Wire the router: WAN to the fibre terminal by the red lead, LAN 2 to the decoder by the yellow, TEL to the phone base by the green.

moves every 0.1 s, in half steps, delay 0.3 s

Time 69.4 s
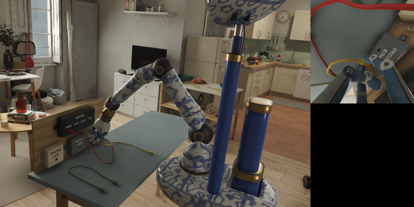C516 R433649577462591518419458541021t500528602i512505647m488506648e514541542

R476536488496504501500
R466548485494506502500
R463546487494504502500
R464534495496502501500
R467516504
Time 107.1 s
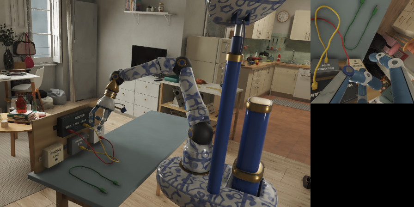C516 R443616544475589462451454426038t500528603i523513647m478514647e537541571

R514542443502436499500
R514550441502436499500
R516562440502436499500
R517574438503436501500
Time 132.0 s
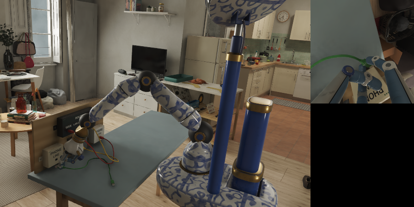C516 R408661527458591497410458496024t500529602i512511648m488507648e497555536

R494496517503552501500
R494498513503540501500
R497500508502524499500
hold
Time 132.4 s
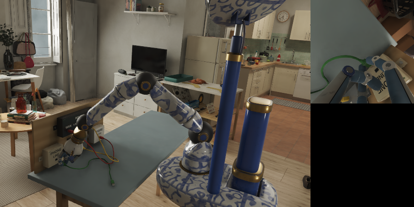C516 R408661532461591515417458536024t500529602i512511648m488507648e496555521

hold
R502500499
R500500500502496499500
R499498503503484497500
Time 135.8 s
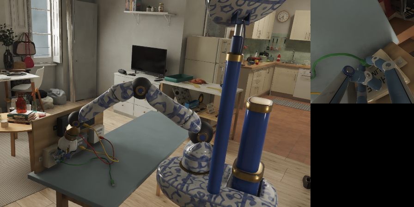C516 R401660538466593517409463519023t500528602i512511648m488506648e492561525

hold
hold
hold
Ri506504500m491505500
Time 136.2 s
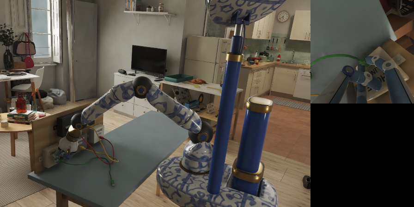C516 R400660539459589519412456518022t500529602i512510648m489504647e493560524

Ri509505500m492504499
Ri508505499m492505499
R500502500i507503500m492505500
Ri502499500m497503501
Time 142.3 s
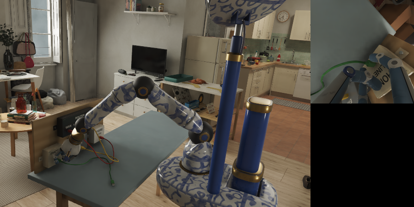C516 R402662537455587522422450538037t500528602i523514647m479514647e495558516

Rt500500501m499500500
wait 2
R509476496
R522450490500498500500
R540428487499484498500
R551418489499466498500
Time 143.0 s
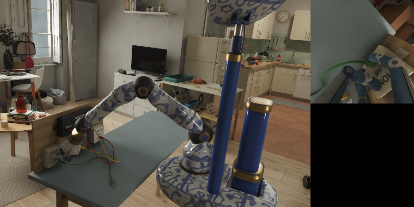C516 R402662537455587522422450538038t500529602i522513647m477514647e495558516

R557416493499452496500
R560420494499442496500
R560426494499436496500
R558432495499434496500
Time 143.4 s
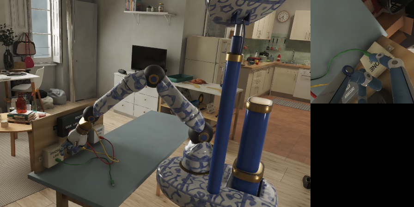C516 R411646534452587514417450525038t500529602i522513647m477514647e505546520

R554442494499434496500
R554454494499434496500
R554468494497434497500
R552478495497434497500
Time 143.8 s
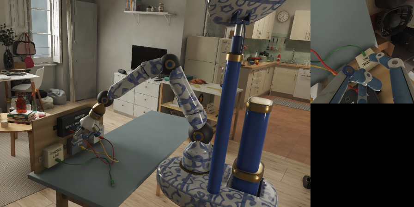C516 R422633532452587496413452490038t500529602i522513647m477514647e521535539

R549488494499434496500
R550500491499434498500
R550516491499434498500e501526559
R550530491501434497500e493534559
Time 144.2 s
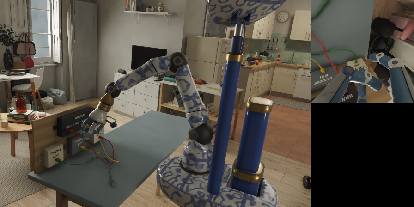C516 R435625530462589473429454447038t500528602i522513647m477514647e530534552

R550546489501434497500e482538554
R549560488501436497500
R549576488502436499500
R548588486502436499500
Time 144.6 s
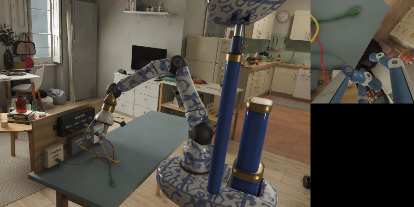C516 R447630527480590460461456420038t500529602i522513647m477514647e531538562

R548592486502440499500
R544588485502444499500
R536572488502454499500
R526554490502468499500
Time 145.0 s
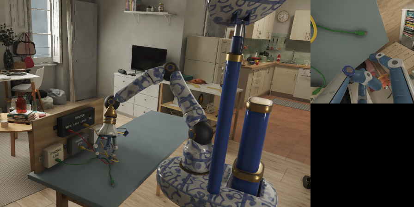C516 R457646524500590457501457410038t500528602i522513647m477514647e525548572

R516528496503482501500
hold
hold
hold
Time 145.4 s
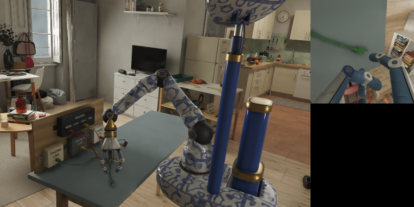C516 R464661522513590459528457414038t500529602i522513647m477514647e516558576

R499516498
R500534496
R499542498500498500500
R500542500
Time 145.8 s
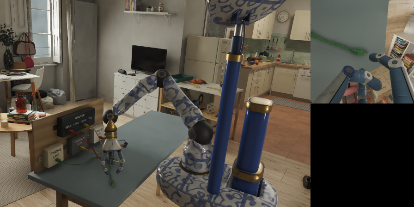C516 R465661522513591460529458414038t500529602i522513647m477514647e516558576

R500536500
R502526499
R502514499
hold
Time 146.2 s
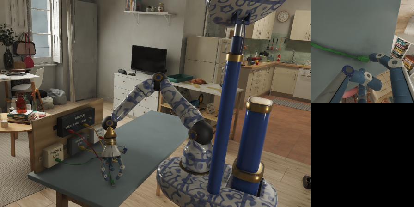C516 R465670522514591460530458414038t500528602i522513647m477514647e512563576

hold
hold
Ri492495501m508495501
hold
Ri491495500m509495500
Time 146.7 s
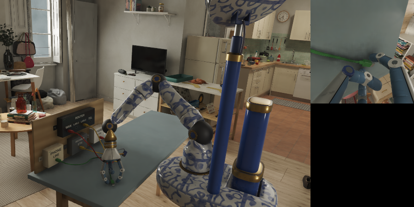C516 R465672522514591460530458414038t500529602i522513647m477514647e511565577

Ri490494498m510494498
Ri490494498m510494498
Ri491493498m509493498
Ri490493497m510493497
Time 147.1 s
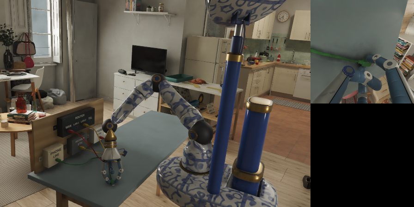C516 R465672522514591460530458414027t500528602i515509648m484509648e511564577

Ri487492494m513492495
Ri485491492m515492492
Ri486493491m516492491
Ri486495492m515494492
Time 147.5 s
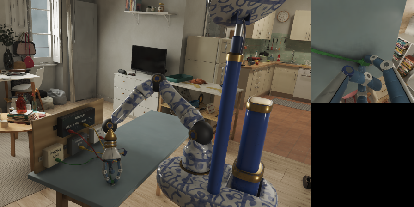C516 R465672521514591460530458414022t500529602i513506649m487507649e511564577

Ri487497493m515496492
R499504503i485500492m515498492
R499486503i484501492m515499492
R501460502t500500499i482502492m515500493
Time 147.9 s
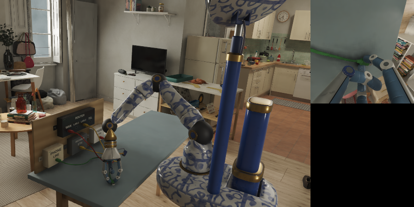C516 R465672521514591460530458415021t500529602i512504648m488505648e511564577

R500438500
R500432500
R500452500
R500480500
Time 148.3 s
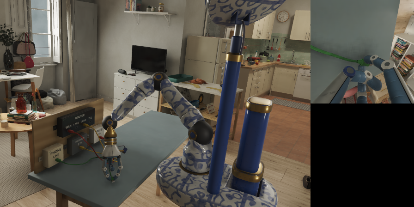C516 R465666522513591460530458414021t500528602i512507647m487506648e512562576

hold
hold
hold
R500474504499514498500
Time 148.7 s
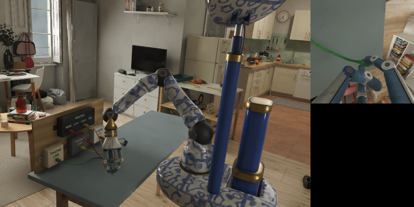C516 R465658522513591460530458414022t500529601i511508647m487507648e517556575

R499446509499532498500
R501420515500546500500
R500406517500556500500
R497402527500562500500
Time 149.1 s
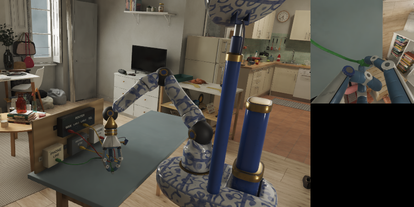C516 R464655522511591459523458412022t500528601i511508647m487507648e518555575

R497408536497564499500
R495418547497564499500
R493426559497564499500
R491434566498564501500
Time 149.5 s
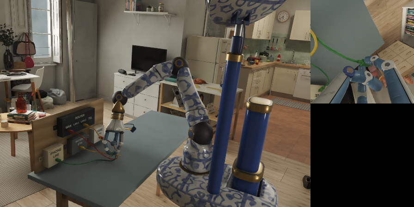C516 R464636527493591459486458410022t500529601i511508647m487507648e534541569

R489442573500564500500
R485450579499566498500
R482456582499566498500
R479464585500564500500
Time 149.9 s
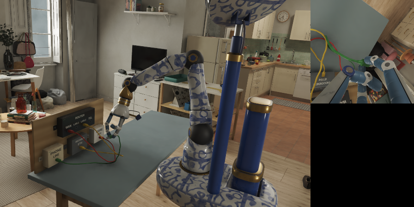C516 R462623537477591464451458424022t500529601i511508647m487507648e549530556

R477474586500564500500
R472488588502564499500
R466498590502564499500
R459510595502564499500
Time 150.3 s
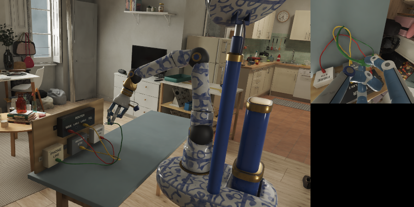C516 R458613557462591481419458460022t500528601i511508647m487507648e553526546

R456520596502564499500
R454528593502562499500
R457530587502558499500
R463524572504546499500
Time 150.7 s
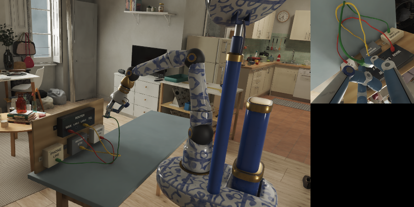C516 R451613577458591499409458501022t500529601i511508647m486507648e549528550

R473518551504534499500
R485510527503518501500
R495504508503506501500
hold
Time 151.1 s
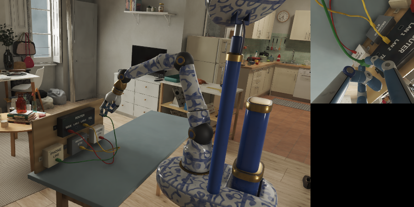C516 R443618595462591515416459535022t500528601i511509647m486507648e538533557

hold
R500500500
hold
hold
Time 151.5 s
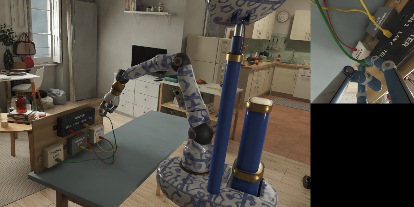C516 R441618597462591517418458539022t500529601i511509647m486507648e535534557

hold
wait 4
R488518492503496497500
R478536481505494492500
R467548476506492489500
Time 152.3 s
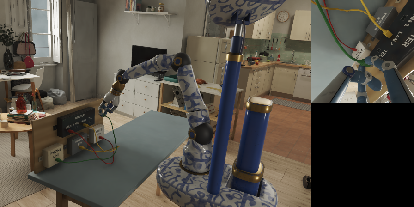C516 R441619597462591518418458539022t500529601i511509647m486507648e535534557

R464546479509492490500e454526509
R464532490506494493500
R467516502503498497500
R481504505
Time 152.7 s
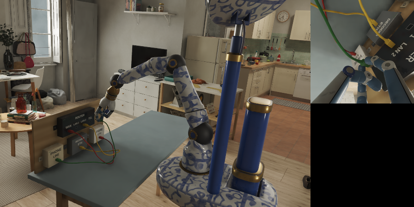C516 R437625594466592519414462534022t500528601i511509647m486507648e529537558

hold
R500498500
hold
hold
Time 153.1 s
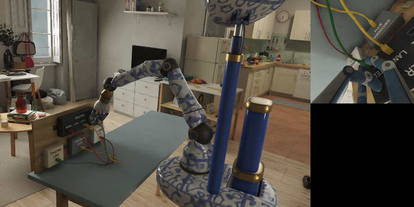C516 R431629594469593520412464531022t500529601i511509647m486507648e522542560

hold
hold
hold
hold
hold
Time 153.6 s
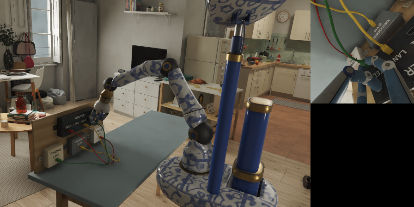C516 R431629593469593521412463531022t500528601i511509647m486507648e523542560

hold
hold
hold
hold
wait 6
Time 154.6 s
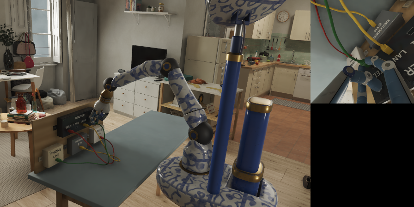C516 R431629593469593521412463531022t500529601i511509647m486507648e523542560

hold
hold
hold
hold
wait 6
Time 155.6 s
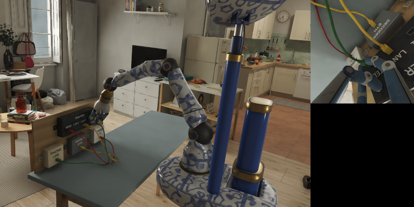C516 R431629593469593521412463531022t500529601i511509647m486507648e523542560

hold
hold
hold
hold
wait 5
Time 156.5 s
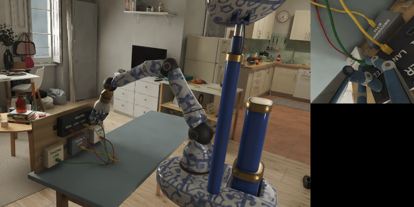C516 R431629593469593521412463531022t500529601i511509647m486507648e523542560

hold
hold
hold
hold
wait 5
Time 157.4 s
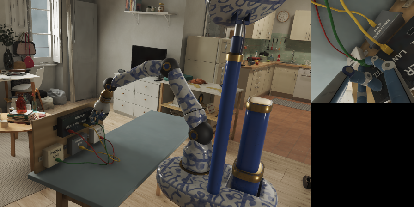C516 R431629593469593521412463531022t500528601i511509647m486507648e523542560

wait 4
R498500501
R496500501503500501500
R494500502
R493498503
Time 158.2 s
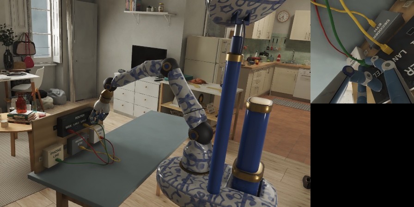C516 R431629593469593521412463531022t500528601i511509647m486507648e523542560

R491500504
R491500504
R493500503
hold
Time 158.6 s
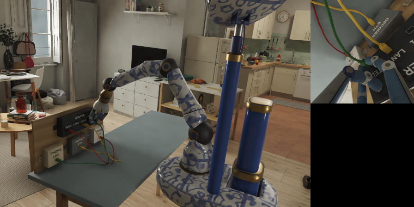C516 R429629594468592522413463531022t500529601i511509647m486507648e522542560

hold
hold
hold
hold
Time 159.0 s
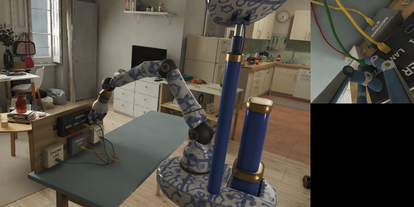C516 R428629594468592522412463531022t500528601i511508647m487506648e521543561

hold
R495498504503500507500
R494498507505500513500
R492498507504500511500
R491500505
hold
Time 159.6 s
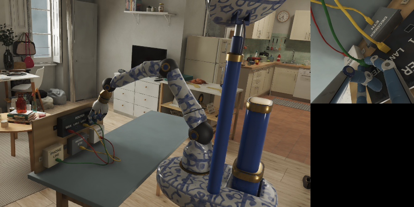C516 R428629595467592522413461531021t500529601i511508647m487505647e521543560

R495500504
hold
hold
hold
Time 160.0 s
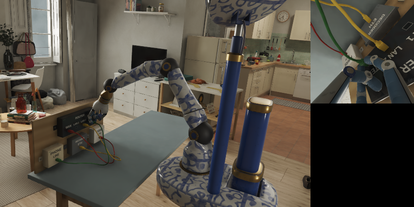C516 R427629595462590524415456530021t500528601i511506646m487504647e522542560

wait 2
Rt500500501i503502500m496503500
Ri508504499m492504499
Ri507505499m493505499
Rt500500499i507505499m492505499
Rt500499498i505504501m496504501
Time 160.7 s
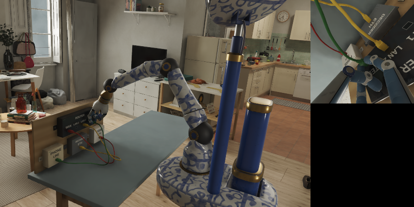C516 R427629595462590524415456530021t500529601i512506646m487504647e522542560

Ri502502501m499503501
Ri500500501m502502501
hold
Rt500500501
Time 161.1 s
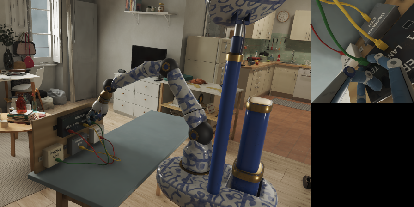C516 R427629596462589524415456530033t500528602i519511645m479509646e522542560

Rt500501502
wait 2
R509504495496504506500
R520508490492508512500
R524508489492508514500
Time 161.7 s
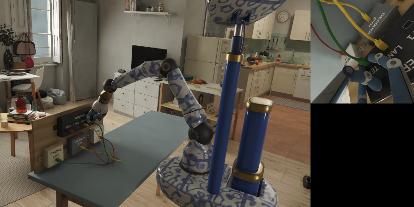C516 R427629596462589524415456530033t500528602i520511646m480511647e522542560

R522506490494508513500
hold
R506502498497502503500
hold
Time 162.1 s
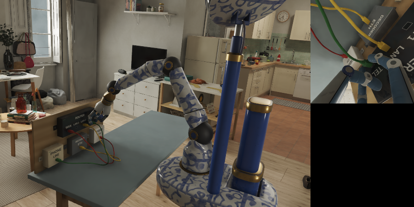C516 R430630594457588522420452535034t500529602i520511646m480511647e525540559

hold
Ri492495501m508495500
Ri492496501m508496501
Ri492496501m508496501
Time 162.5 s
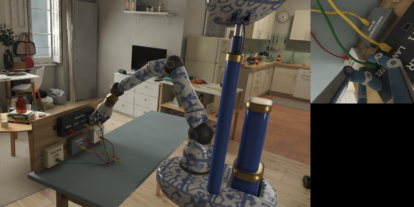C516 R431631593454586522422450538034t500529602i520511646m480511647e527538558

Ri492495499m508495499
Ri494496499
Ri492495498m507496498
Ri489495496m508496497
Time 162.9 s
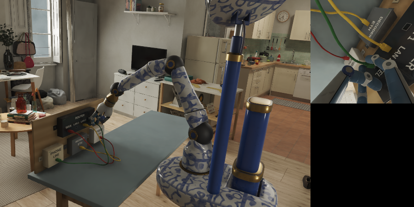C516 R431631593454586521422450538024t500529602i513508648m487508648e527538559

Ri487494494m511496496
Ri485494492m513496494
Rt500500499i483494491m516497493
Rt500499498i482495490m517498492
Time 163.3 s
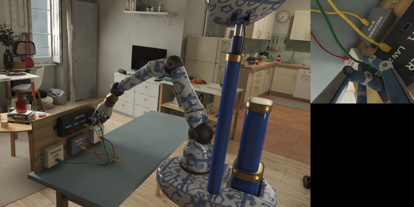C516 R431631593454586521422450538018t500529602i510505648m490504648e527538559

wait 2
R497496503
R493492509
R489492511
R484496508t500501502i495504498m503505499
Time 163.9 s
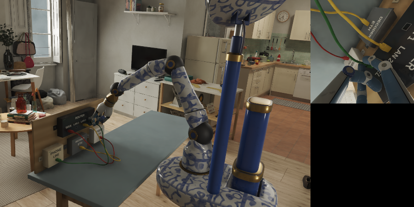C516 R431631593455586521422450538015t500528600i509504648m491503648e527538559

R479498508i493509498m504509499
R478498510i492512498m505514499
R473498513t500500499m504514500
R471500513t500499498i492512499m505514500
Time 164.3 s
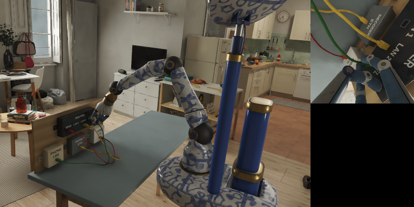C516 R430630594455587521422450538015t500528601i510499647m491499646e526539560

R473498515i493512501m504514502
R481498512
R495500504
R507500497
